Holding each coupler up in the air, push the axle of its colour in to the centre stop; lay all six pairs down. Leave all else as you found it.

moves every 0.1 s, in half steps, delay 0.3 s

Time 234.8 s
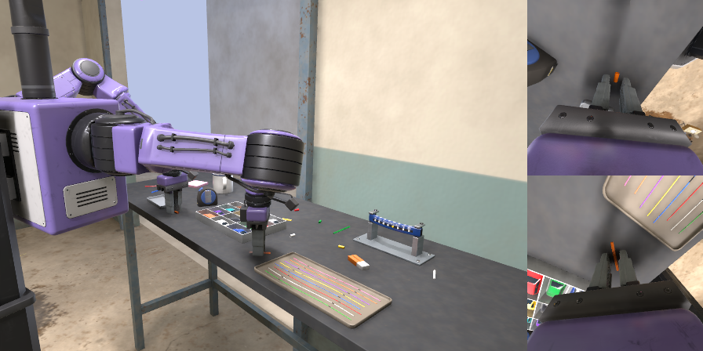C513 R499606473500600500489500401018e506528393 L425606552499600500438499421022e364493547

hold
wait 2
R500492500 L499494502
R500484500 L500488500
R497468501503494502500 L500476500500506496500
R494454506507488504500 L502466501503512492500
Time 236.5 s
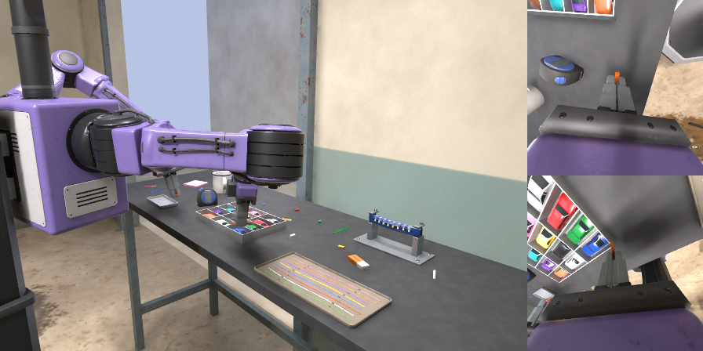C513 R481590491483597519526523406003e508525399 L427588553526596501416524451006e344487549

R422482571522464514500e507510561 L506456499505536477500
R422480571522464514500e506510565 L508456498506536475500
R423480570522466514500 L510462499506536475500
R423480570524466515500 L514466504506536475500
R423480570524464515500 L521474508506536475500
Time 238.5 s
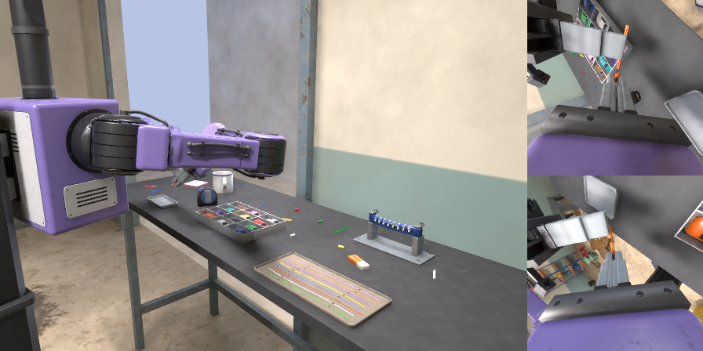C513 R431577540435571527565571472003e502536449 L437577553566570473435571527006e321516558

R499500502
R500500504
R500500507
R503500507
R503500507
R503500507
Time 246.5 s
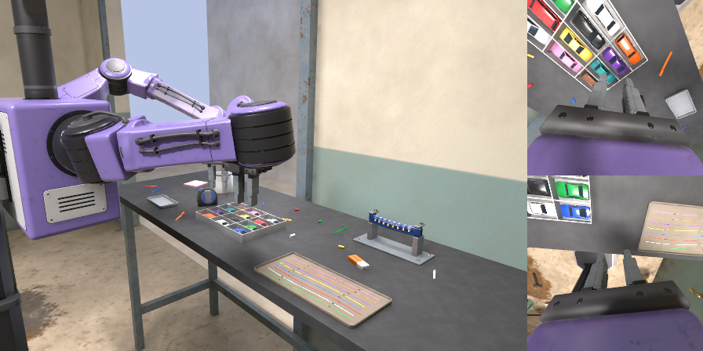C513 R493572461500600501577500437030e497516376 L474581533500600500404500527030e397493544

B499500431
B499500439
B500500449
R498500503 B500500460
B500500473
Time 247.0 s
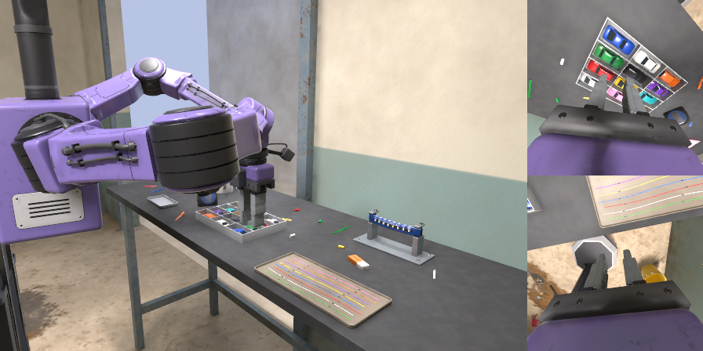C513 R496572432500600501560501420030e477516347 L494582507500600500413500550030e424493535

L498500503 B500500487
R500500504 L497500505 B505500498
B515500505
B529500509
L508504503499500502500 B542500513
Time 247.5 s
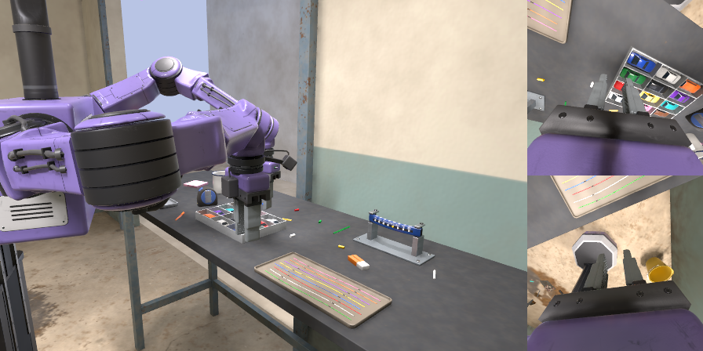C513 R494572419500600501551501414030e469516339 L500581494500600500419500559030e433493531

B552501516
B559501518
B563501517
B564501516
B560501516
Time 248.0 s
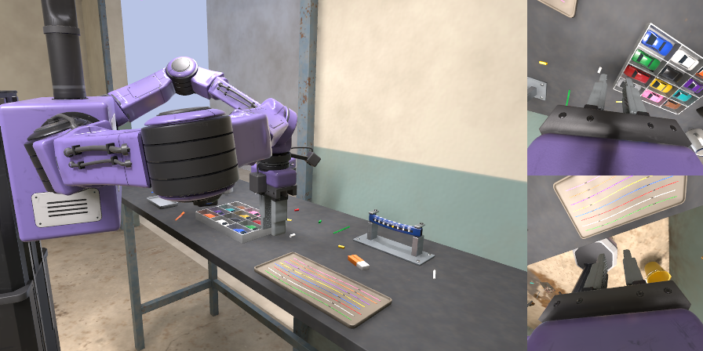C513 R513572431500600501554501416030e495516351 L517581506500600500417500556030e450493541

B553501514
B543501511
B532500508
B518500503
hold
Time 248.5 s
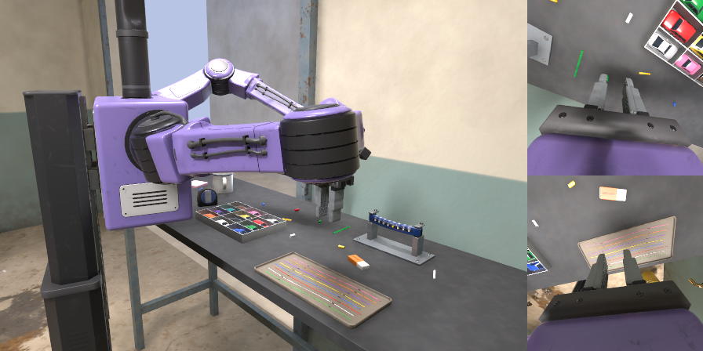C513 R543572449500600500559501419030e527516368 L542582524500600500414500551030e472493555

hold
R495496497
hold
hold
hold
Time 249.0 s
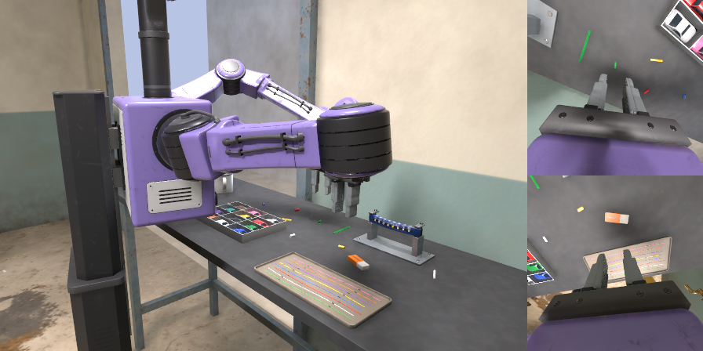C513 R548571453500600501560500420030e532516370 L546581528500600500413500550030e475493557

hold
hold
hold
hold
L501510503500496500500
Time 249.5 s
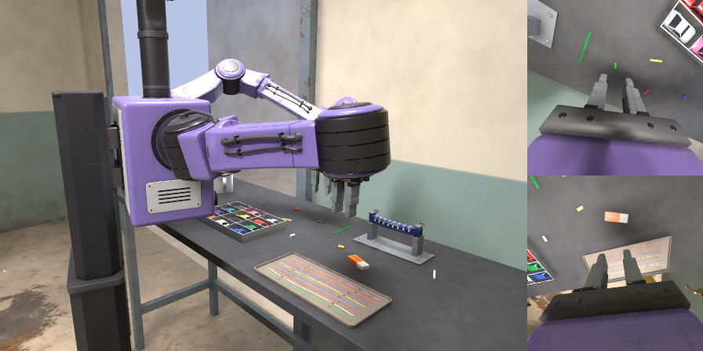C513 R548572453500600501560500420030e531516370 L547581528500600500413500550030e475493557

L501522506500492500500
L502542511500486500500
L505556515500482500500
L505560515500480500500
L504554512500484500500e513528501
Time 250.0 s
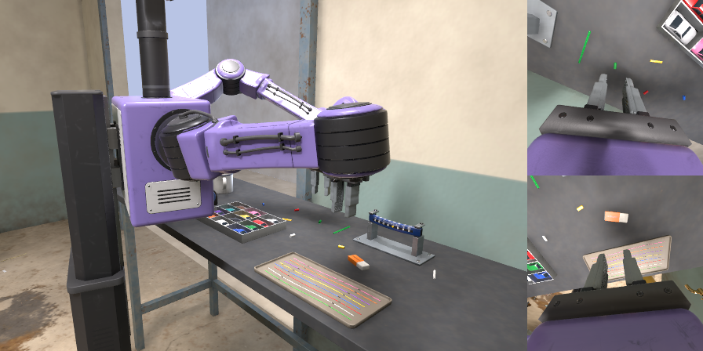C513 R548571453500600501560500420030e531516370 L547585529500600500411500546030e476494557

L501538506
L499522502
L500510500
L500504500
L500502500
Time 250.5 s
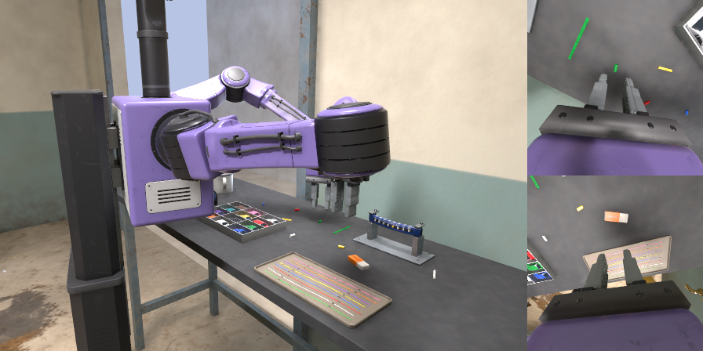C513 R548572453500600501560500420030e531516370 L548595531499600500407499537030e479500557

hold
hold
L500500500
hold
L500500500500498500500
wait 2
L500508500500500500488
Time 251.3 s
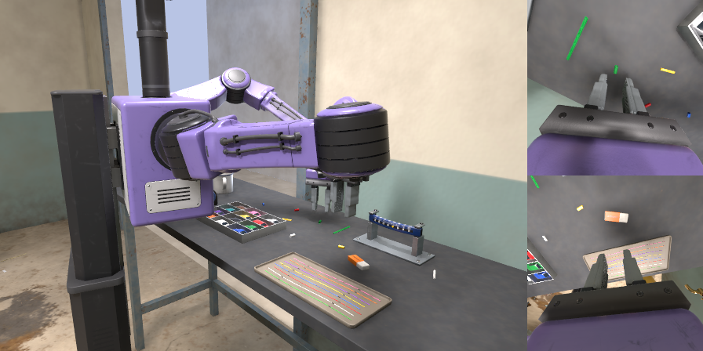C513 R548572453500600501560500420030e531516370 L548597531500600500407500536030e479500557

L502518501
L501532503
L502540504
L501538503
L502528501
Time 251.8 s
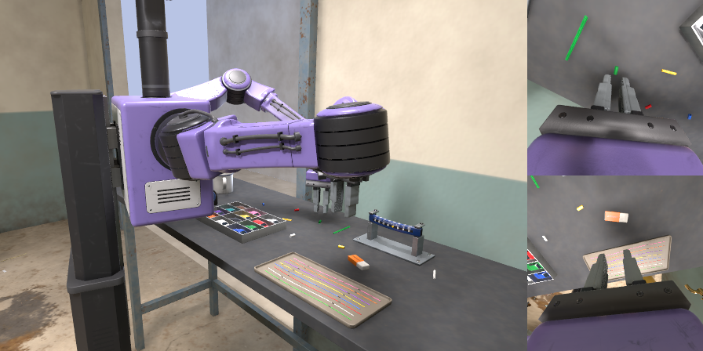C513 R548572453500600501560500420030e531516370 L548599531500600500407500536018e480502556

L500518500499500497500
L500512500
hold
hold
hold
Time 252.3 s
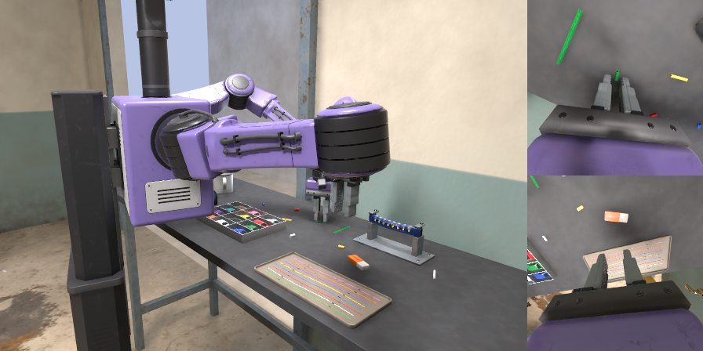C513 R548572453500600501560500420030e531516370 L548606531500600500407500536018e482505556

L498500499500500500482
hold
hold
hold
hold
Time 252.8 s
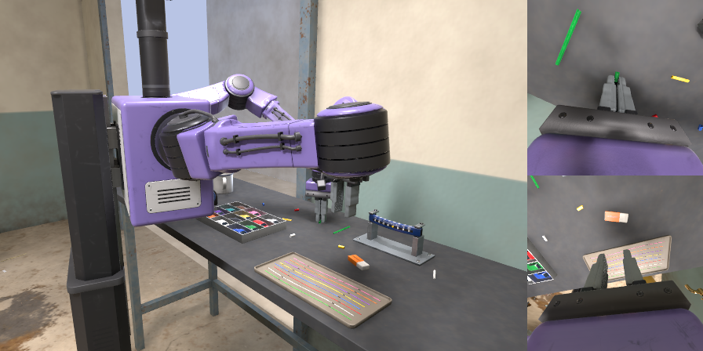C513 R548572453500600501560500420030e531516370 L548606531501600500407501536006e482505556

hold
R501504513 L500494500
R505510529 L499486502500502500500
R511520557500498500500 L492474505498506496500e482486522
R515528581500496500500 L482468510493510493500
R519536602 L467464515487516487500
R520538614500496500500 L457462520480524483500
R521542620e535516617 L447464524478528479500
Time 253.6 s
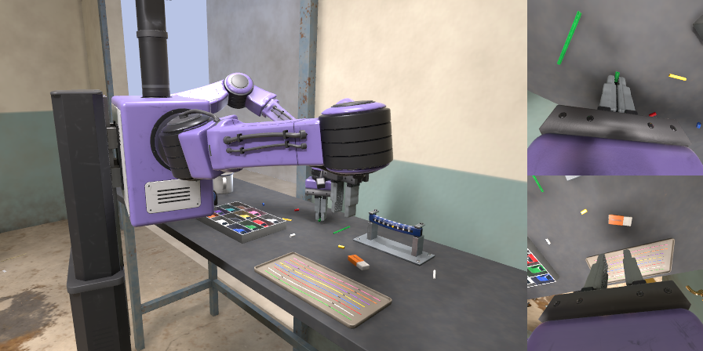C513 R550575461500600500560500420030e536516379 L547602532503600498408503539006e479503559

R523542621501496498500e527526619 L443466523476530478500
R523542621501496498500e517528619 L440474524477530476500
R521542620501496498500e507530620 L438480523477530476500
R521542617501496498500 L437488524476530478500
R519542612 L436490526476530478500
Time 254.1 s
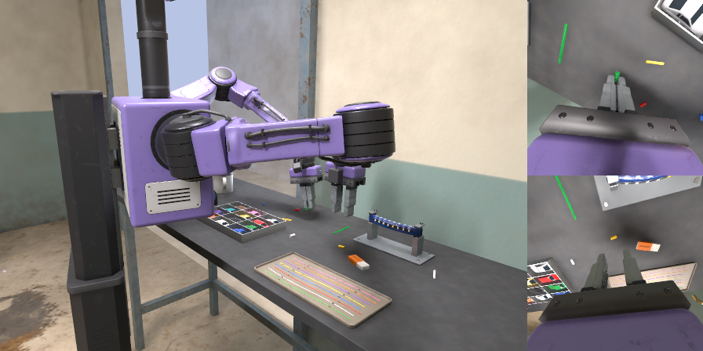C513 R555583485499600499563500422030e544519406 L536595536516597482419523554006e459499578

R518538592504496498500 L434492527476530478500
R513536570 L434490527477530476500
R508528540 L433484524479530477500
R504520519501500498500 L436482523478530479500
R504512505 L436480523478530479500
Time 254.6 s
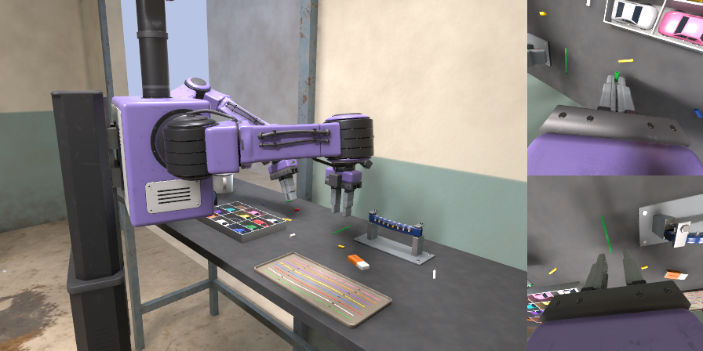C513 R559593510499600499565500424030e541526430 L522592542527588460440548564006e433511592

L443480523480528480500
L455484519484522485500
L469488511489516491500
L483496504493508496500
hold
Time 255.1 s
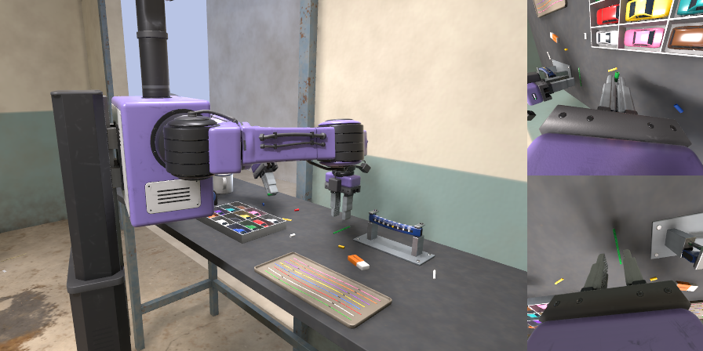C513 R560596514500600499565500424030e540527433 L508587548530574440465567566006e411521594

L500500500
R500500500
hold
hold
R503510499500500500485
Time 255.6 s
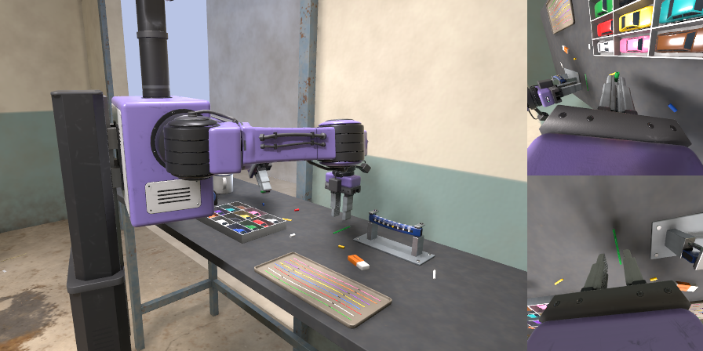C513 R560596513500600500565500424030e540527433 L505586549529571436471571564006e409522594

R507520500500498500500
R512532503e495526504
R514538504502498501500
R512538503
R506532502501498498500
R503522499
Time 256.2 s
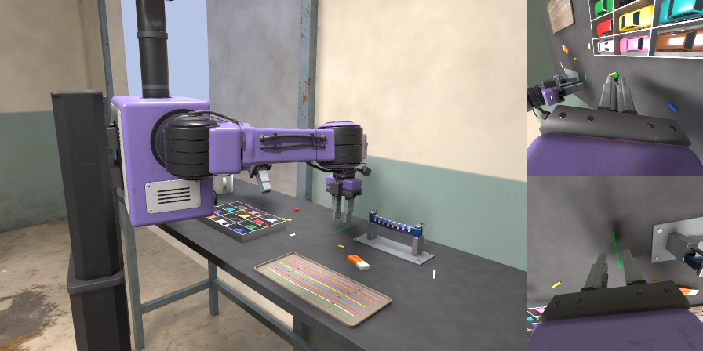C513 R562600514500600500566500425024e540531435 L505586549529571436471571564006e409522594

R500512500
hold
R500502500
R500500500500500500485
R500500500
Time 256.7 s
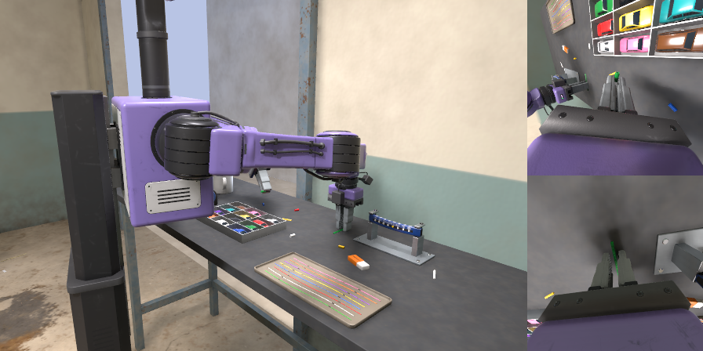C513 R563606514500600500567500425015e539533435 L505586549529571436471571564006e409522594

hold
hold
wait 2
R500494500 L508500495
R498484499502500501500 L517498487
R493468500507502504500 L536496477
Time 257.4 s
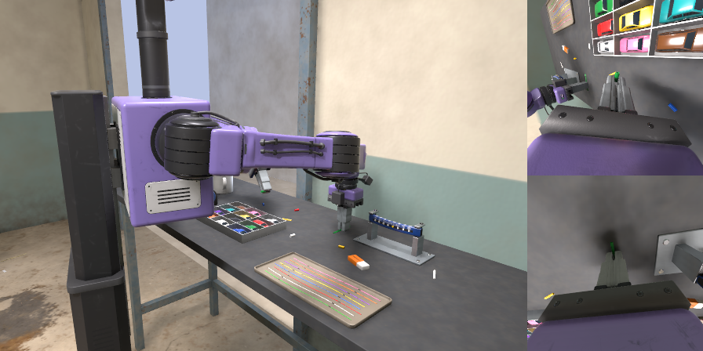C513 R563606514500600500567500425003e539533435 L505586549529571436471571564006e409522594

R486454500514506509500 L551494468
R471446501521510516500 L563492460e573480501
R460446500528512520500 L569490454e579486498
R446452499533514523500e515506420 L572490453
R434458499534514524500 L575490453
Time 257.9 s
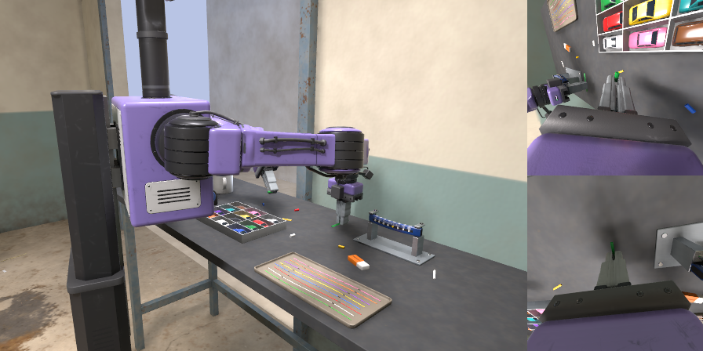C513 R560599514496600508564508424003e541530430 L513586544529571436471571564006e420519595

R426468498536516525500 L575492453
R423470499536514525500 L575488453
R423472499536516525500 L574490454
R423472499536514525500e494528427 L572490453
R426470498534514524500e489534427 L565492456
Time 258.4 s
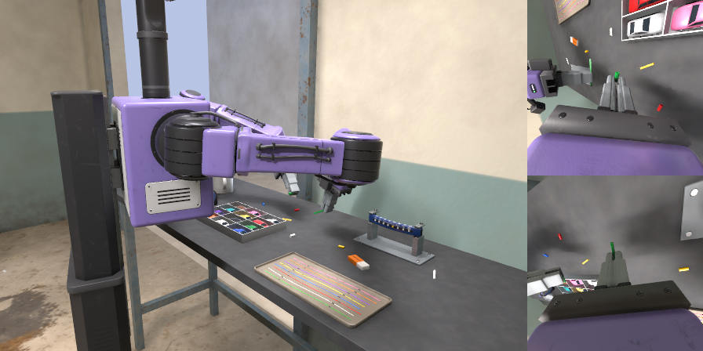C513 R544589514480590538549543424003e544532412 L532583532529571436471571565006e439516592

R430470498533514523500 L552492462
R448474503528512520500 L529496469
R469480509522508514500 L510498476
R491490511514504509500 L498500485
R504496509 L494500491
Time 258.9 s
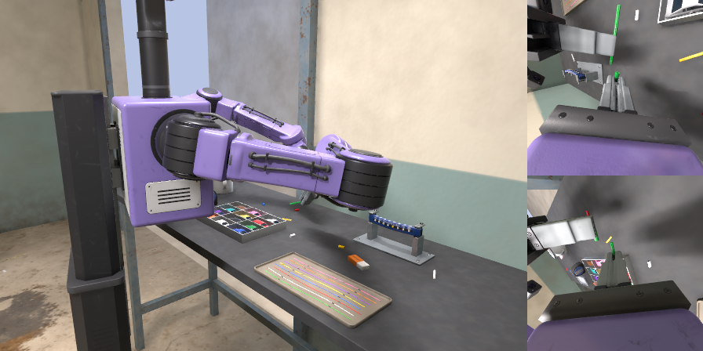C513 R529582514472574561532568433003e542538397 L544582523529571436471571565006e453515586

R507500507 L493500496
R505500503 L494502498
hold
R502500501
hold
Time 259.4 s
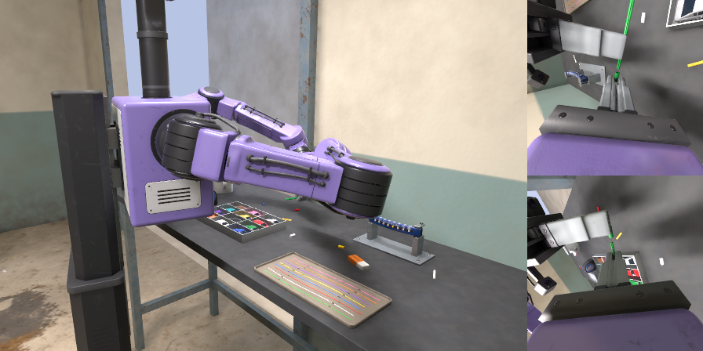C513 R529582516470570565529571436003e541540396 L543582521529571436471571564006e454514586

hold
hold
R500502500
hold
R503504499
R504502500
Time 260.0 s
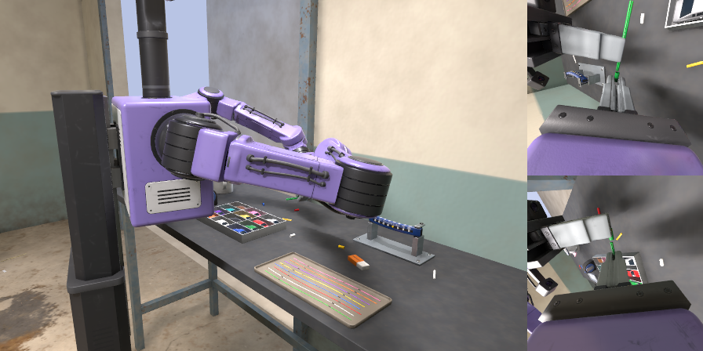C513 R530582516471570565529571436003e541540397 L543582521529571436471571564006e454514586

R506500502
R507500504
R508500505
R511500505
R515500507
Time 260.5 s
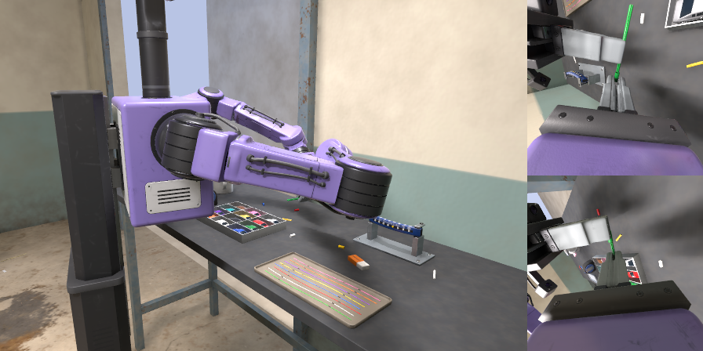C513 R531582516470570565529571436003e541540397 L543582521529571436471571564006e454514586

R517500506
R521500508
R522500509
R517500506
hold
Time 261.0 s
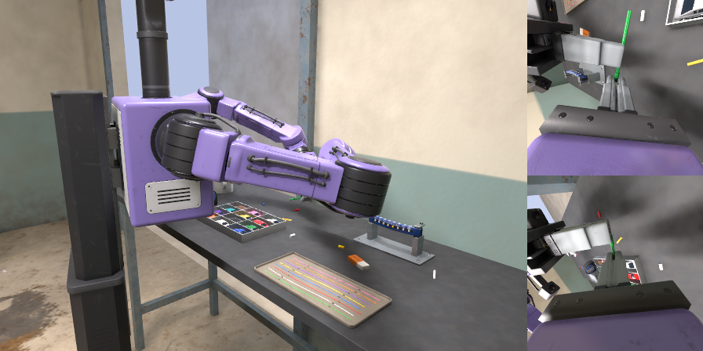C513 R533582518469570564529571436003e542540399 L543582522530571436471571564006e454514586

R504500498
R494500494
R493500496
R497500498
hold
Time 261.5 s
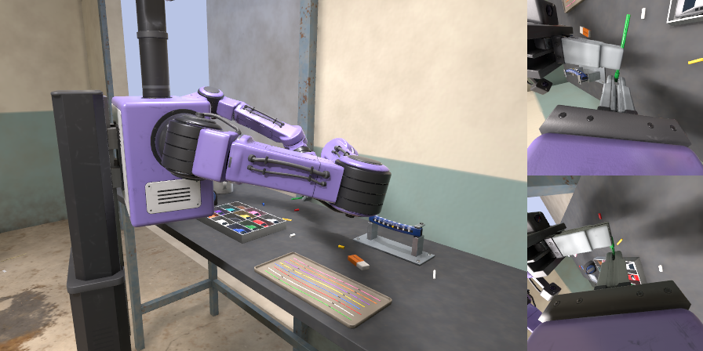C513 R533582517470570564529571436003e542540398 L543582521530571436471571564006e454514586

hold
R500500500500500500527
Re498508499
L498498499
R500500500
R501500498
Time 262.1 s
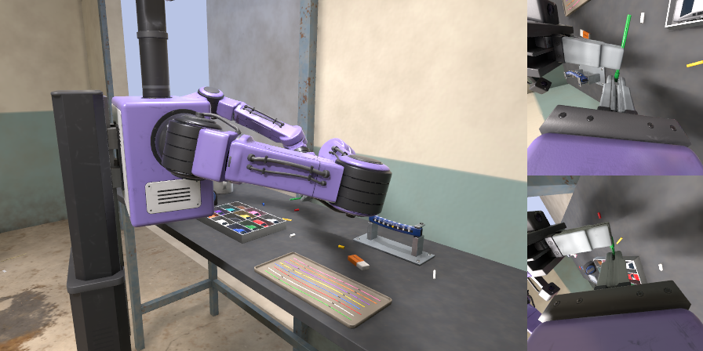C513 R533582517470570565529571436030e542540398 L543582521529571436471571564006e454514586

R502494494 L502500501
R505488484 L505500503502500501500
R514480466497498498500 L508504505505500503500
R528478449493494493500 L510510506508498505500
R548480428486490489500 L512518507516496508500
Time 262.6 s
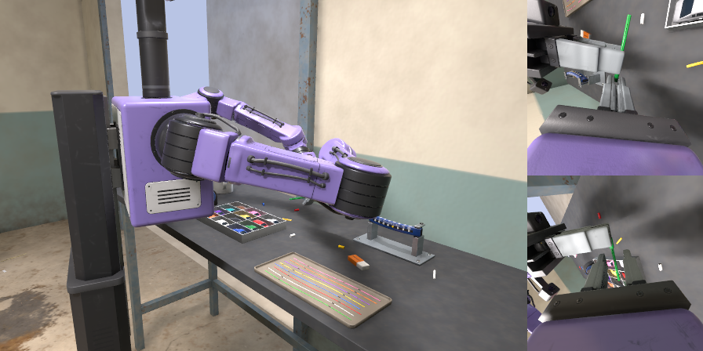C513 R533582517470570565529571436030e541540397 L543582521529571436471571564006e454514586

R564486413479486484500e494470461 L511526509525496513500
R576492402476482482500e492476464 L511534512532494518500
R583494399475480480500 L510538514535494520500e552462452
R587494396473478478500 L510538514538492519500e551460445
R587496396472478477500 L508540514539492520500e553466439
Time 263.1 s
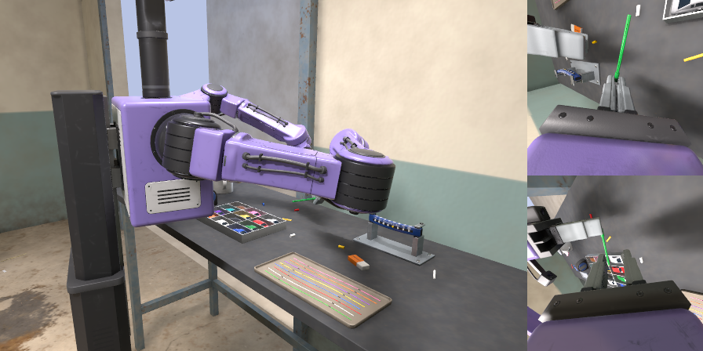C513 R542578502472578556539562432030e540534388 L545586523525579445465561571006e460509581

R587496396471478479500 L506536516539492520500
R588496395471480479500 L506536516539494520500
R590494396473480478500 L506536516538494519500
R590494396473480478500 L508534514538494519500
R590494396472480477500 L507532511533494516500
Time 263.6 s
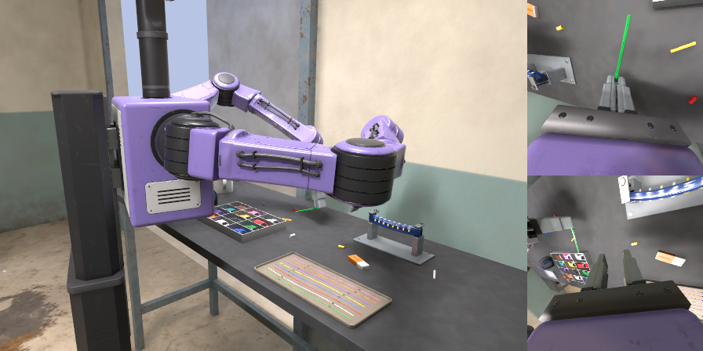C513 R564576476480593532561537430030e539528383 L547596527512596475452528583006e472501567

R588494397471480479500e497488493 L506530509526494514500
R585492402473480478500e497494493 L503528507516496508500
R577494412476482482500e499500497 L501524506510498504500
R560494431481486485500 L499518502
R539496454486492489500 L499512502
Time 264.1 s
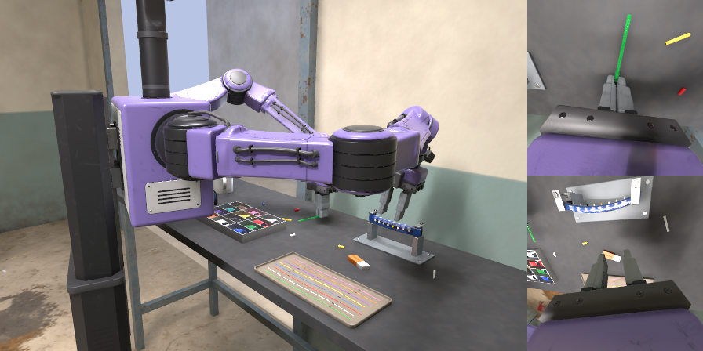C513 R584575453493599510575512435030e538525380 L549603529500600498446501584006e482502553

R520498475493496493500
L500502500500500500524
hold
hold
hold
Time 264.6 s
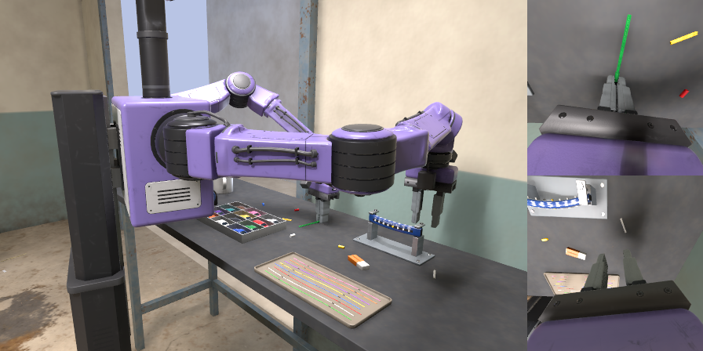C513 R592574443500600500580500440030e537524379 L549606530500600500446500584015e483503552

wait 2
R503504499500498500500 L498494499
R508512498 L497488498
R514526497500494500500 L491474492
R521536497500492500500 L483462482500498500500
R525546494500490500500 L469452466500494500500e481452497
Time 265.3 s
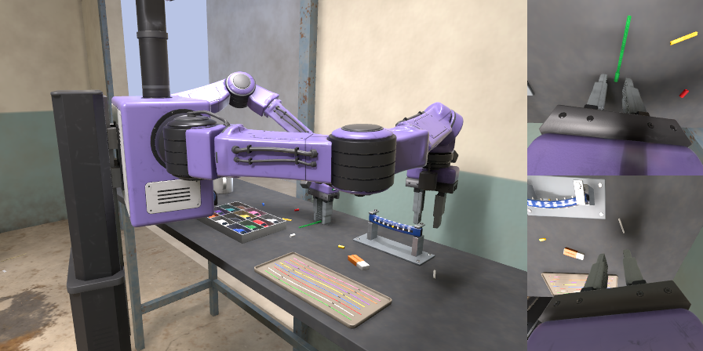C513 R593575442500600500581500441030e537525380 L548605529500600500446500584030e483503552

R529550492500490500500 L455450448500490500500e478444491
R529554492498490499500 L441460432499488502500e478444482
R530552493499490497500 L432472424499488502500e480446471
R527548495501492498500 L429486422499488502500e485452464
R522542495501492498500 L431494426500490500500e488458459
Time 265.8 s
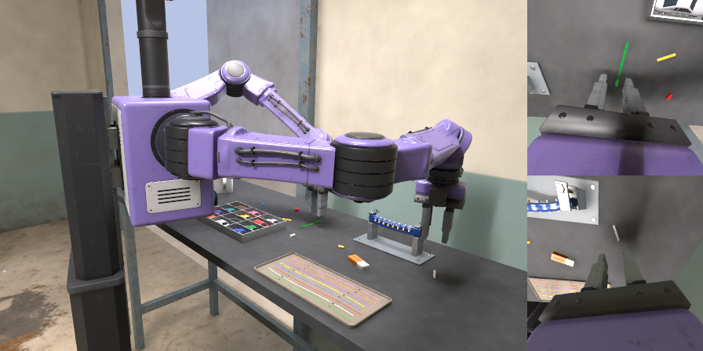C513 R600586441499600499585500447030e539529383 L539595519500600500441500581030e479492550

R514534497 L442504438500492500500e495470464
R507528497 L456510453499494502500e499484471
R503518499 L477512473499496502500e503496483
R502512501 L489512488
L498508496
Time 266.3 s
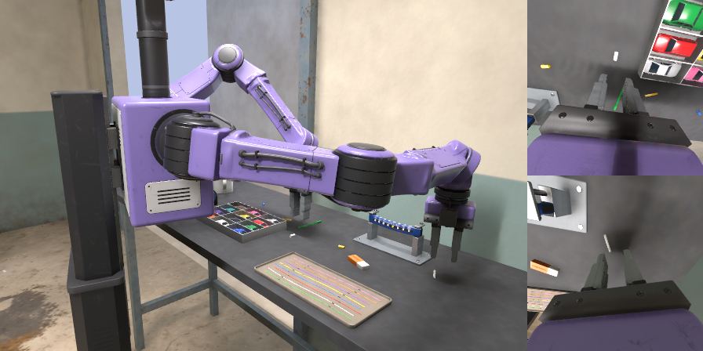C513 R603595440500600500587500451030e540532386 L526595504500600500436500576030e476483542

R499504502 L498506499
hold
hold
hold
R494508501500496500485 L500510500500500500488
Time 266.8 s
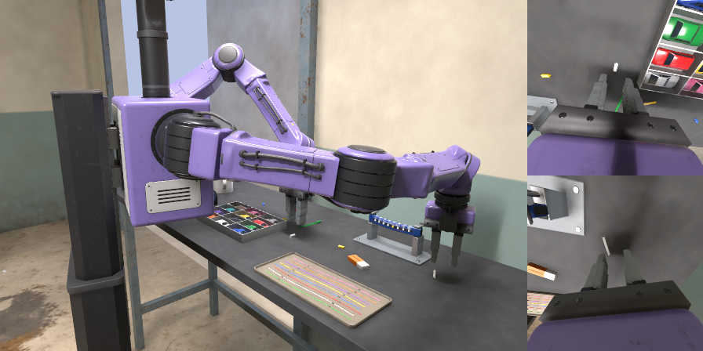C513 R603596440500600500587500451030e540533386 L525596504500600500435500576030e477483540

R490518505499494502500 L498520499500502500500
R483532508499490502500 L498532496
R482538510500490500500 L500538496501502498500
R486538508500490500500 L499538497501502498500
R491532504 L498530499
R496520502 L498518499
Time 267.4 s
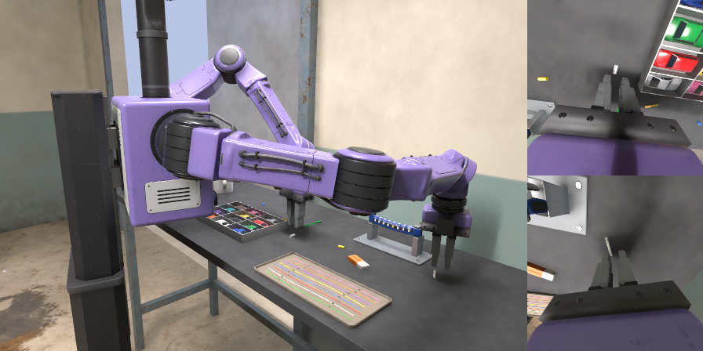C513 R601601442500600499590500456015e539535386 L525601503500600500436500577018e479486539

R499512502 L500512500
hold
hold
hold
R498500499500500500485 L499500502500500500482
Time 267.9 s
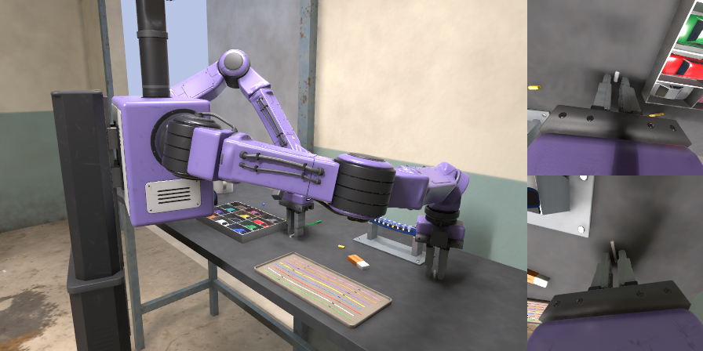C513 R600606442500600499591500458015e539536387 L525606503500600500436500577018e481488537

hold
hold
R500500500
hold
hold
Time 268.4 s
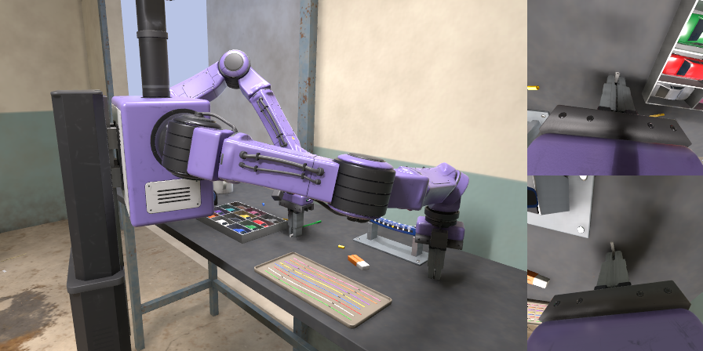C513 R600606442500600500591500458003e539536386 L525606503500600500436500577006e481488537

R500494500 L500496500
R500482500502502501500e499500497 L501490498
R499458502505504503500e498492492 L501482498498500499500
R499432502507508507500e500484493 L504476498497502498500
R498404503510512511500 L508472498492504495500
R494386506515516514500 L514470497486506491500e483496541
R485386512517520518500 L518470495481506488500
R472398518519522519500 L521472492477508488500
